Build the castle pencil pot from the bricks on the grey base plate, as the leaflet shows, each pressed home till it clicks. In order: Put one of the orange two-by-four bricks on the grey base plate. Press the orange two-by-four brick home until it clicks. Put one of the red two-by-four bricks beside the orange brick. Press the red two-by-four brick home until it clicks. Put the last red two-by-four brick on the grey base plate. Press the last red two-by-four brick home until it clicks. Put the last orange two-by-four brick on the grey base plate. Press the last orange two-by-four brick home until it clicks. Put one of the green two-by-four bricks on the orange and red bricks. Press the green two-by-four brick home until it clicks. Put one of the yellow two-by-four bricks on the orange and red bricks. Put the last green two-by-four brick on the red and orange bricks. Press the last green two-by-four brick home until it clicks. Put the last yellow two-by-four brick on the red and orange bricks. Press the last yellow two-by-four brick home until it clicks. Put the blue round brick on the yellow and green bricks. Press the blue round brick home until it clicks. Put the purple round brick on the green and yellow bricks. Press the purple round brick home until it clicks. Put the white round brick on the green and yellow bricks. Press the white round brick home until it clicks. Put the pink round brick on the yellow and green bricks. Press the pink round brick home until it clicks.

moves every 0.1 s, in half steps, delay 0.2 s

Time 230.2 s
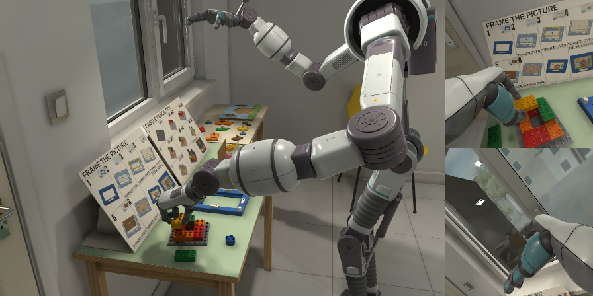C522 R477539725448521417415480548119t521486652i530630654m506630655e614607735 L457673522498594533600504496013t522466653i523420655m509445579e585584464

L500518504
L500516502
L502514500
L500510500
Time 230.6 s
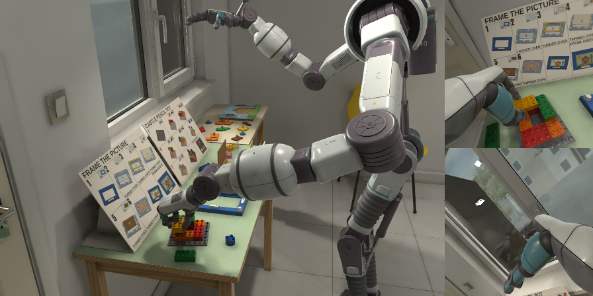C522 R477539725448521417415480548119t521486652i530630654m506630655e614607735 L457677522498595532600504496013t522466653i523420655m509445579e585587465

L500508500
hold
L498502500
L500502500
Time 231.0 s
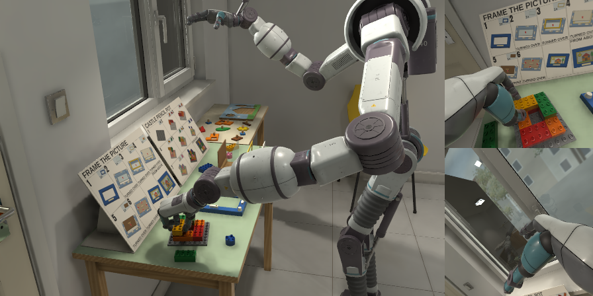C522 R477538725448521417415480548119t521486652i530630654m506630655e614607735 L457679522497595532600504496013t522466653i523420655m509445579e585588466

L502504500
L502506500
L500506500
hold
L500506500
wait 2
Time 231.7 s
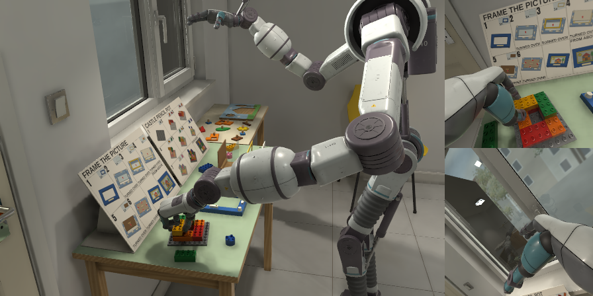C522 R477539725448521417415480548119t521486652i530630654m506630655e614607735 L457679522497595532600504496013t522466653i523420655m509445579e584588466

L500504500t501491498i501508498
L500500500t499500500i500501500
Lt500501500i500499500
L500496500t500501500
L500486500t500501500i500499500
L500474502
L502466502500500498500t500505500i499495500m500500501
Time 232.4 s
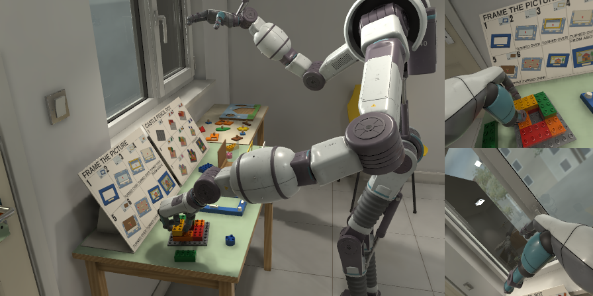C522 R477539725448521417415480548119t521486652i530630654m506630655e614607735 L457678522498595532600504496017t522468653i523418655m509445579e585587466

L508468504500502496500t500506500i499493500m500501507
L521478509501504490500t500505500m500502509
L535492516501506484500m500502509
L533502516501506484500m500500507
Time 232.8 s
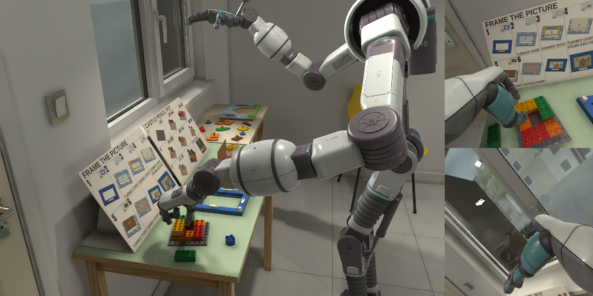C522 R477538725448521417415480548119t521486652i530630654m506630655e614607735 L459672523501595532600501495024t521473653i522412655m509446584e585582463

L525508511499504486500m500498504
L514514505m500500503
L504518502m500500502
L502526500m500500502
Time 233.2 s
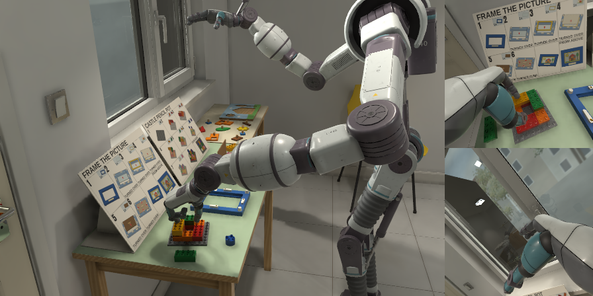C522 R477539725448521417415480548119t521486652i530630654m506630655e614607735 L465673525510594532599492492025t521474653i522411655m509446591e583579462

L500530498i500499500
L504540498
L504546500i499495501
L508544500i499494501
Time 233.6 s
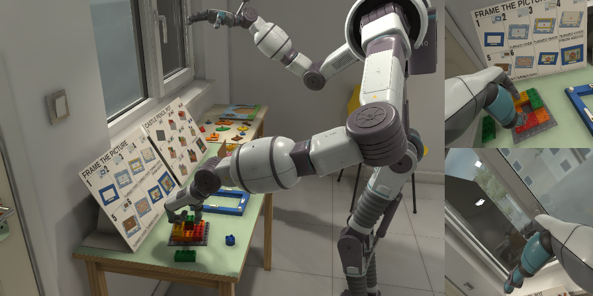C522 R478538725448521417415480548119t521486652i530630654m506630655e614607735 L464675525508594532600494492024t521474653i523414654m509446593e583582463

L510538499i498492502
L512518499i498490502e494490496
L510494501i497489502
L506478502i497490502
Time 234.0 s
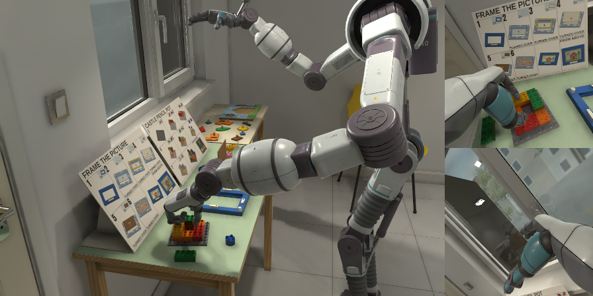C522 R478539725448521417415481548119t521486652i530630654m506630655e614607735 L464676525507594532600495492024t521474653i523414654m509446593e584582463

L500466500i498493501
L498470502i499500500
Li501505499
hold
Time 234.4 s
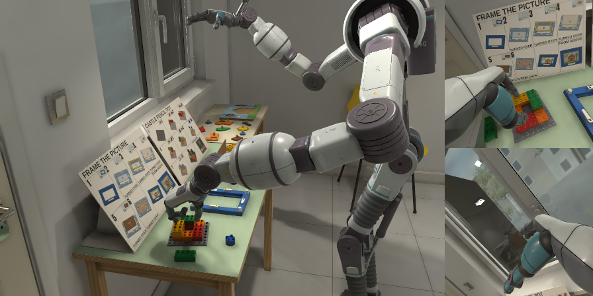C522 R477538725448521417415480548119t521486652i530630654m506630655e614607735 L465670525510594532599492492028t521474653i521405656m509446593e583577461

hold
Li500502500
hold
hold
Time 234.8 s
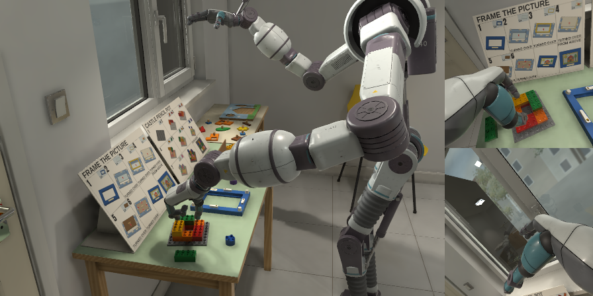C522 R477538725448521417415480548119t521486652i530630654m506630655e614607735 L465670525510594532599492492026t521474653i522409655m509446593e583577461

L502502498
hold
hold
hold
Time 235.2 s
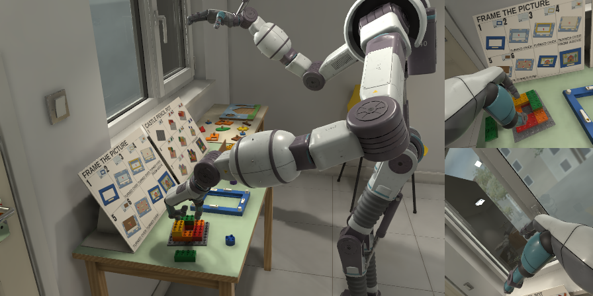C522 R477538725448521417415480548119t521486652i530630654m506630655e614607735 L465670525510594532599492492026t521474653i522410655m509446593e583577461

L502500494500492500500t500501500i500498500
L503498486500480500500t500505500i499495500
L507496476500462500500t500508500i499492500
L508496470500448502500
L510498463500438506500
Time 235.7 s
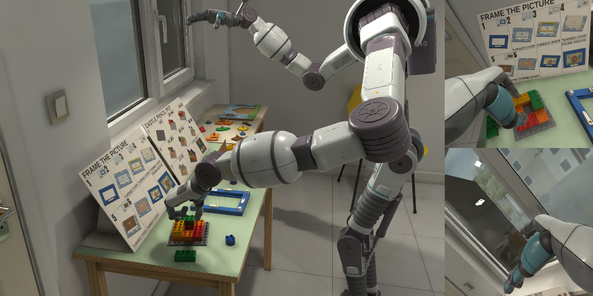C522 R477538725448521417415480548119t521486652i530630654m506630655e614607735 L465670523507594533600492502030t521477653i522407655m509446593e588580461

L508498462498436506500
L508500462496436506500
L506500464496436506500
L508504466496436506500
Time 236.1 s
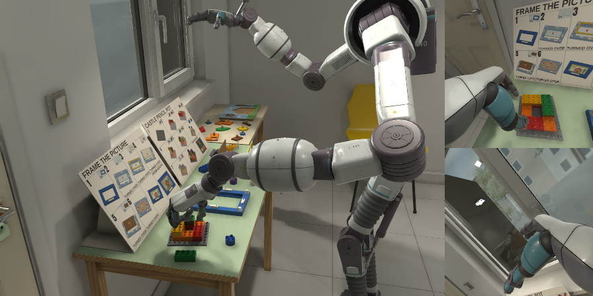C522 R477538725448521417415480548119t521486652i530630654m506630655e614607735 L466669515490594533590494543038t521482653i521402655m509446593e603600468

L506502468494436504500
L508506468494438504500
L506506468494436504500e490564567
L506512470494436502500
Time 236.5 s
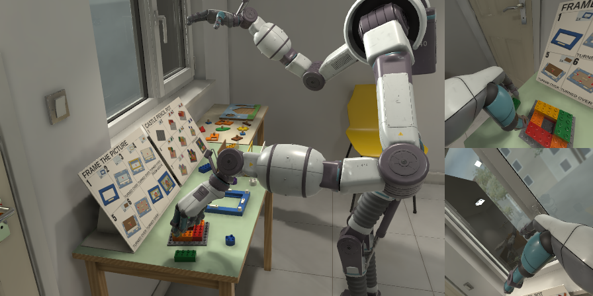C522 R477538725448521417415480548119t521486652i530630654m506630655e614607735 L467669508474594523562498578038t521482653i521402655m509446593e608617482

L503516474494438500500
L503526482494442500500
L501526490494450500500
L500526496494470500500e472522540
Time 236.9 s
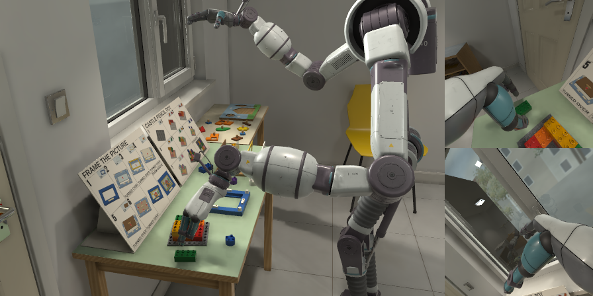C522 R477539725448521417415480548119t521486652i530630654m506630655e614607735 L468672500465593508523501597038t521482653i521402655m509446593e604629496

L500524500496488498500e485508515
L500518500498496498500e492502504
L500512500
L498502500
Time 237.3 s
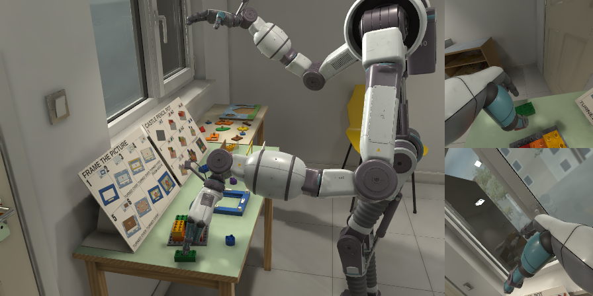C522 R477539725448521417415480548119t521486652i530630654m506630655e614607735 L467677499464593499505503600038t521482653i521402655m509446593e601632501

hold
hold
hold
hold
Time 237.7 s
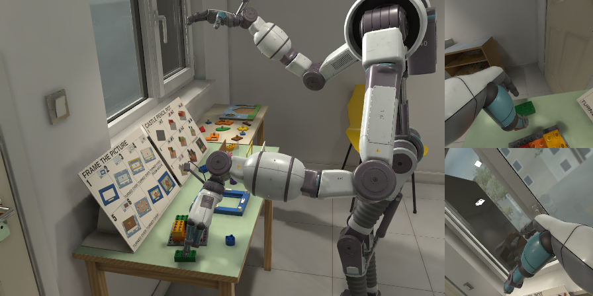C522 R477539725448521417415480548119t521486652i530630654m506630655e614607735 L467678499464593498504504600038t521482653i521402655m509446593e600632501

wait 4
L500510500t500494500i500504500
L502522498t500491500i501507500
L502534498500502500500t500488500i501510500
L500534498t500489500i501511500
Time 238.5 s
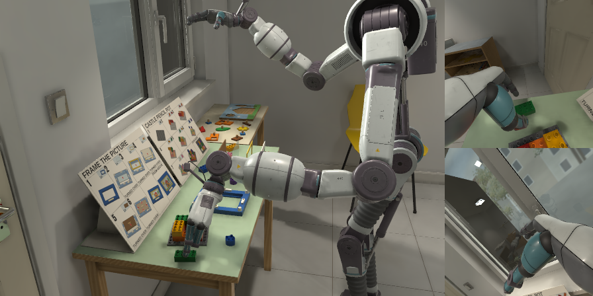C522 R477538725448521417415480548119t521486652i530630654m506630655e614607735 L467679499464593498504504600034t521480653i521404655m509446593e601632502

L500528498t500490500i501512500
L500518500t500501500i500502500
L500510500t500494498i501508498m500500498
Lt502484495i503517495m500501496
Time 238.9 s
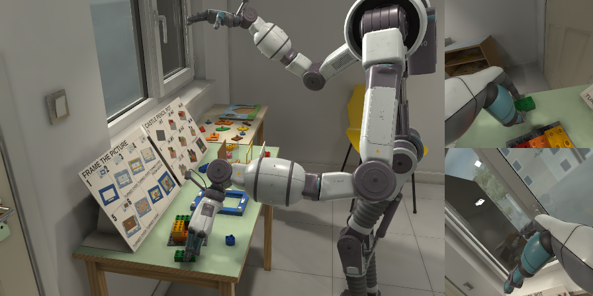C522 R477539725448521417415480548119t521486652i530630654m506630655e614607735 L467685499464593499505504600015t521467653i523417655m509446593e601633503

Lt503472492i505528491
Lm500500496
Lm500500496
Lt503474492m500500496
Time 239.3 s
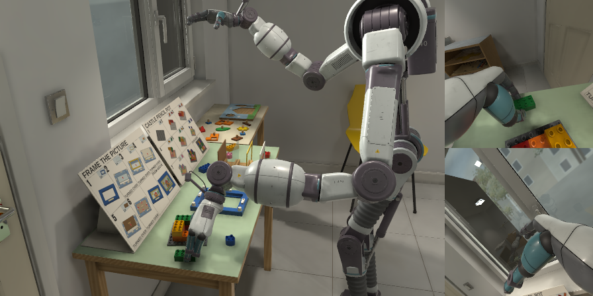C522 R477538725448521417415480548119t521486652i530630654m506630655e614607735 L467686499464593499505504600012t521465653i524420654m509446589e601634503

Lm500500496
Lt503475492m500500496
hold
L500496500i503524492m500500496
